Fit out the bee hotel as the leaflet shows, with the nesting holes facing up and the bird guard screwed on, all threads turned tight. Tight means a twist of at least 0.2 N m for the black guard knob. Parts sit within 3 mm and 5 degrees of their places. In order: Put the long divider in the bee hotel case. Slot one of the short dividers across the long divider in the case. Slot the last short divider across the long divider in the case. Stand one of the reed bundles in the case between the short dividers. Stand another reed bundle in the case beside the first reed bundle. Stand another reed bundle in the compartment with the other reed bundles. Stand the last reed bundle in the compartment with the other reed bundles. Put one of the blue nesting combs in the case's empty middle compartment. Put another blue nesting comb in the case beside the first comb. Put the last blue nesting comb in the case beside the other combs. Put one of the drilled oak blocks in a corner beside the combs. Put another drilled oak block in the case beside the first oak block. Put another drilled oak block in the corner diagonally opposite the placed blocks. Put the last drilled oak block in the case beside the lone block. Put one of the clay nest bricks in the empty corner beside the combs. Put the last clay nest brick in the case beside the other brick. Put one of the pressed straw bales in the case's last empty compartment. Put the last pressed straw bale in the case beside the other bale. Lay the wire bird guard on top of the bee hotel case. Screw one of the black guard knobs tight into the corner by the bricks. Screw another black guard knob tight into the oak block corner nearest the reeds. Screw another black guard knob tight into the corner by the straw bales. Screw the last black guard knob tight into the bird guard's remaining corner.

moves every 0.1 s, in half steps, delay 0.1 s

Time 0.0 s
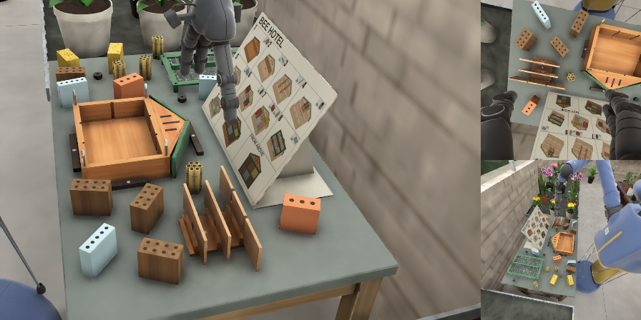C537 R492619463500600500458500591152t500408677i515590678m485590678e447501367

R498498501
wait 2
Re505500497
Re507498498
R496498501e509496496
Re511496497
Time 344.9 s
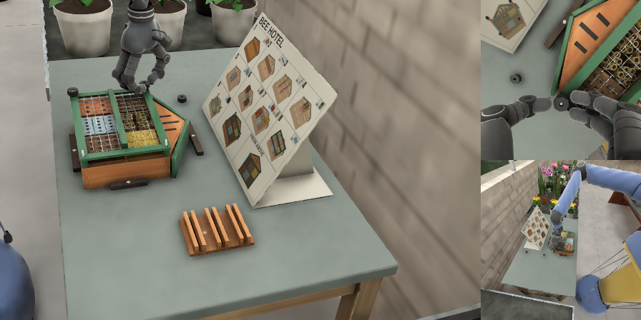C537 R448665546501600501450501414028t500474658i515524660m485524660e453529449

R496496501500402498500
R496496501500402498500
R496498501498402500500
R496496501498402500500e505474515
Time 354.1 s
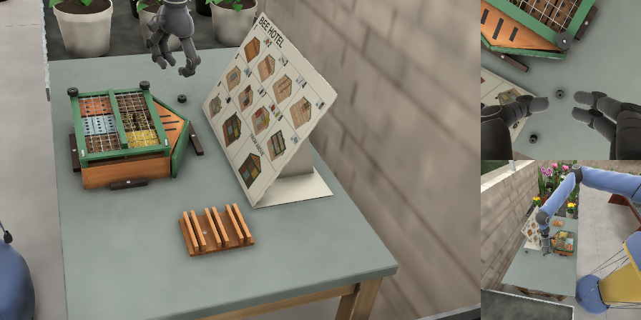C537 R466663564500600501423499563037t500470658i515529659m485529660e457531464

R514538517502408498500
R509544512500416498500
R506540509502430498500e501528522
R503544503502450498500
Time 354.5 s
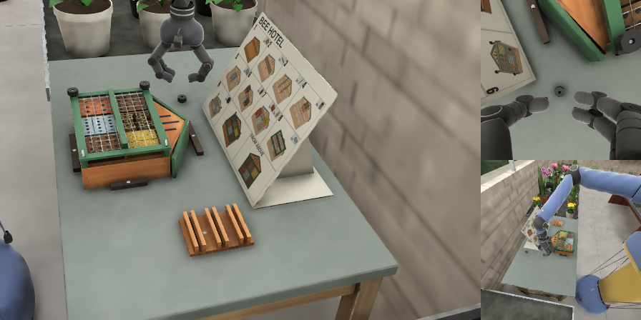C537 R469672567499600500400499503037t500470658i515529659m485529660e458531472

R498540500502472498500
R496530501
R498514502500498498500
hold
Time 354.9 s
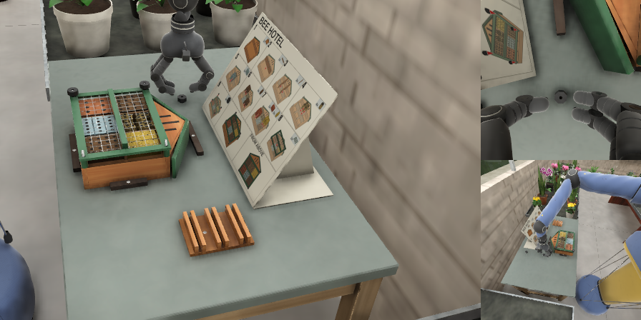C537 R470680568500600500401500485037t500470658i515529659m485529660e458536474

hold
R496498499t500502500m500499500
R498506498502500498500t500506500i500496500m500495500
R500516500
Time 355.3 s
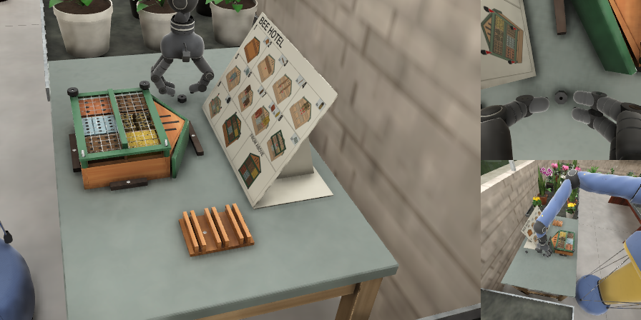C537 R470680568500600500401500485036t500471658i515529659m485529660e458537475

R500524500i500496500m500495500
R498526502i500496501m500495500
R498522500t500501500i500496500m500495500
R498514500t500502500i500496500m500495500
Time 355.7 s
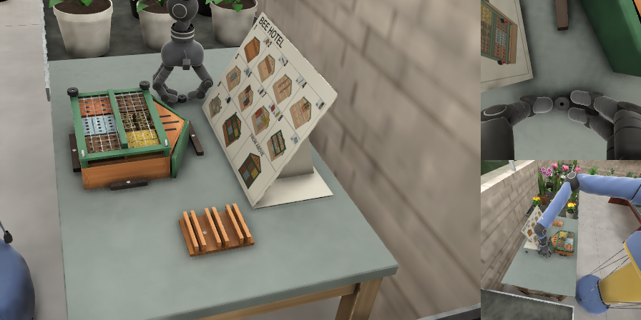C537 R470686568501600501401501485025t500476658i515524660m485522660e457540475

Rt500503500i500495500m500495500
Rt500503500i500495500m500495500
Rt500504500i500495500m500495500
R498498500t500499500i500495500m500499500
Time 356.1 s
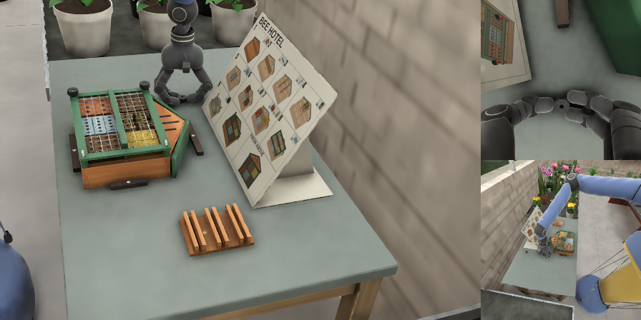C537 R470688568501600501401501485017t500478658i515519660m485517660e457541476

Ri500495500m500501500
Ri500495500
Rt500507497i500497498m500495497
Rt500512495i500495497m500491496
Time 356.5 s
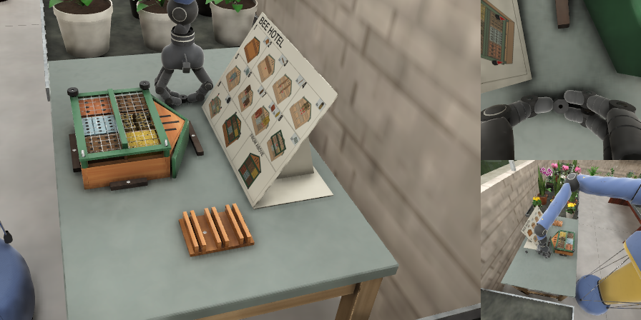C537 R470688568501600501401501485016t500477658i515514660m485517660e457541476

R498494500i500495496
R496474499t500508496i500495497m500493497
R495450497502496500500t500508496i500493497m500492497
R496426482500482500500t500509495i500493496m500491496e502452473
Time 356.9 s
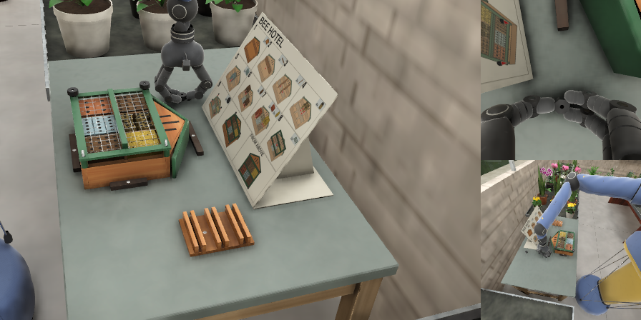C537 R470684567501600501401501485012t500481657i515515659m485515659e457540475

R496412462500464500500t500510495i500492496m500490496e500434455
R494418436498440502500t500511495i500491495m500489495e495434438
R492436416498424502500t500512494i500490495m500488495e490442426
R493454403498416502500t500514493i500488494m500487494e483448424
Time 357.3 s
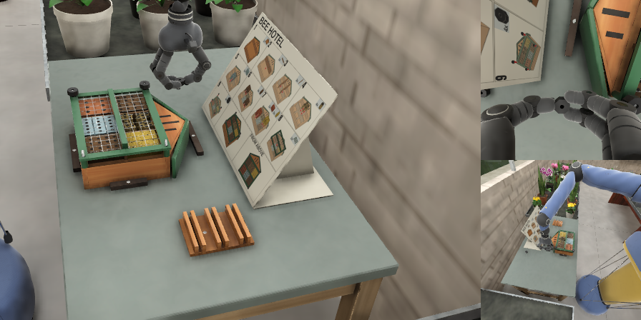C537 R470668557501600501412501453012t500481657i515515659m485515660e457528464

R492470397497412503500t500515492m500487493e481458422
R493478399496412501500e478466427
R493484399498414500500e476466425
R490490398498414500500
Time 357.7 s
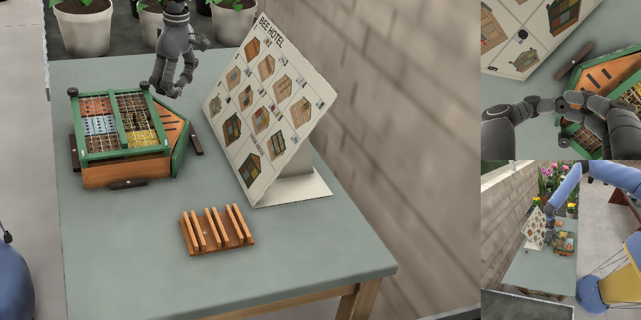C537 R469663535500600500459500409011t500481657i515514659m485515660e453517447

R491486400498416500500
R489492400496418501500
R491488404498420498500e464482430
R494488405498420498500
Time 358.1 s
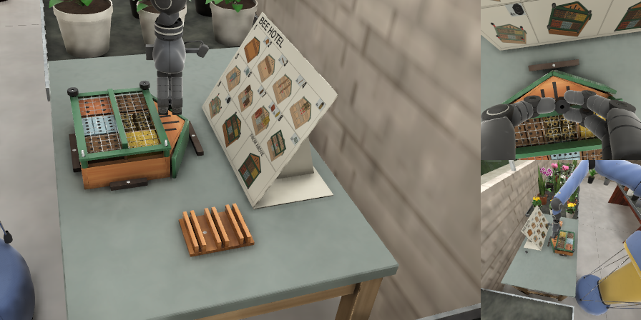C537 R468661512501600498521498402011t500481657i515514659m485515660e446512429

R491490404498422498500
R491490404498426498500
R491492412498440498500e444520412
R492496424500456498500e443542418
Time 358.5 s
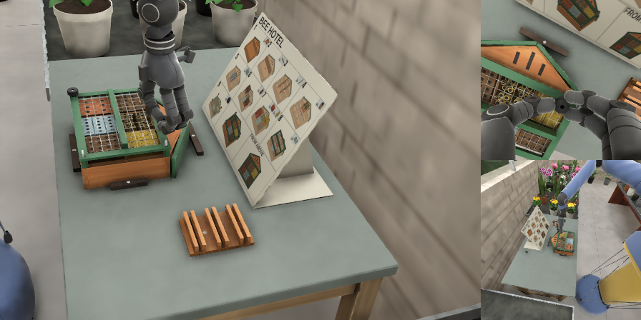C537 R467659491503600499570497428011t500481657i515514659m485515660e435509411

R493506450500476500500e462536447
R496512474e482526475
R501506494e497512495
R498502500498500498500t500511495i500491496m500489494e500508500
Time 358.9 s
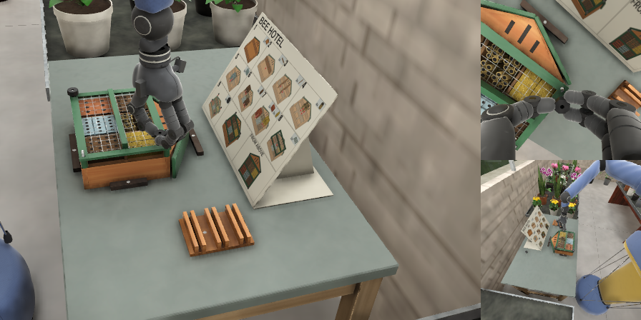C537 R467661482503600499580497440011t500481657i515514659m485515660e427515399

Rt500509496i500492496
hold
Ri500492496
hold
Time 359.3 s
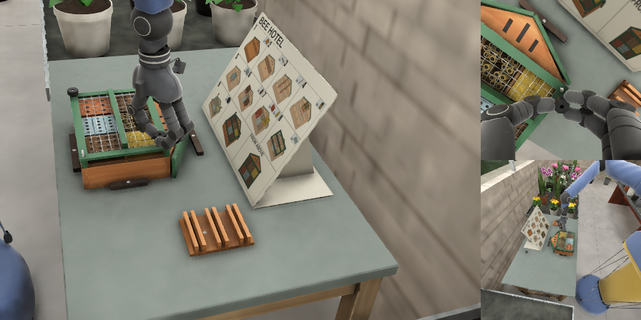C537 R467661482504600498580496440011t500481658i515514659m485515660e426516398

R498498502
R502498508
R504498511
R504500511e505512505
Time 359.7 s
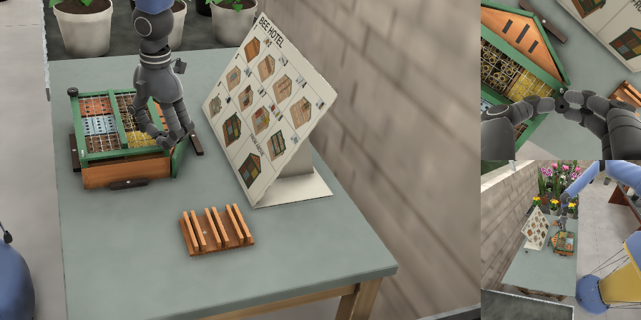C537 R467661482504600498580496440011t500481658i515514659m485515660e427516399

R504500509e502516502
R504500507e506516507
R504500509e506514507
R501500506e503514503
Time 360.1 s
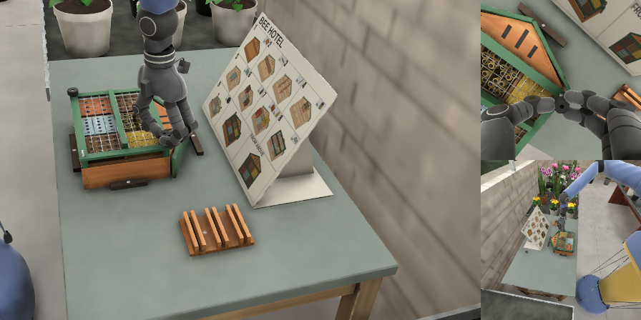C537 R469662484504600498580496440011t500481658i515514659m485515660e428518400

R498500502500500498500e500516498
R498500500e497518495
R498504500e500516498
R498506500e502516498
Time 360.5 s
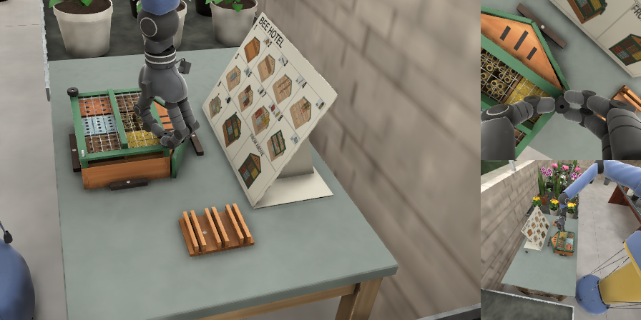C537 R469663485504600498580495440011t500481658i515514659m485515660e428520400

R498496500t500511495e500502500
Ri500491496m500489494
hold
hold
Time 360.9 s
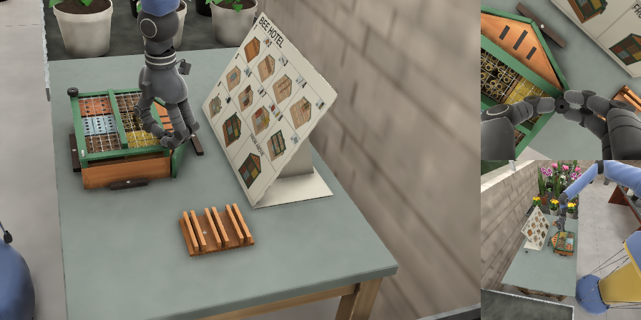C537 R469663485504600498580495440011t500481658i515514659m485514659e428521400

hold
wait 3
R496494501
R497494503
R497494505
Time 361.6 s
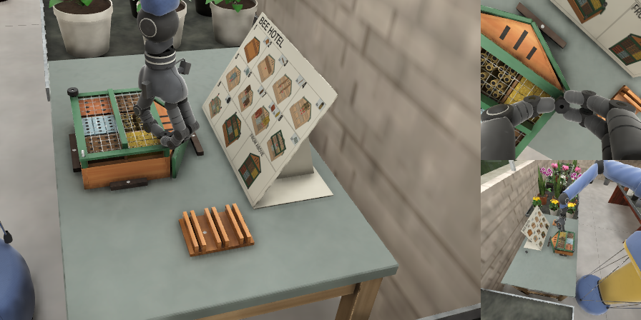C537 R469662485505600498580495440011t500481658i515514659m485514659e428521400

R499498504498500500500
R498500502
R496502501
R496502501
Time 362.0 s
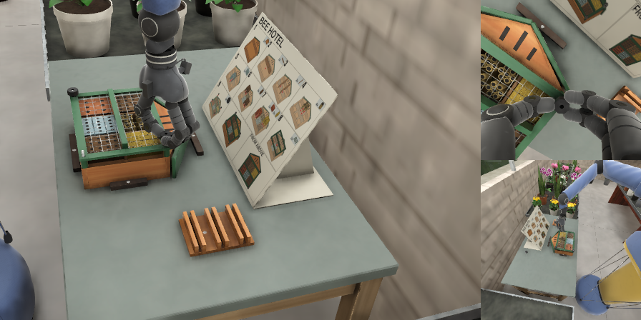C537 R469663485504600497580495440011t500481658i515514659m485514659e429521401

R498504500
R498506500
R496508501
R498508502
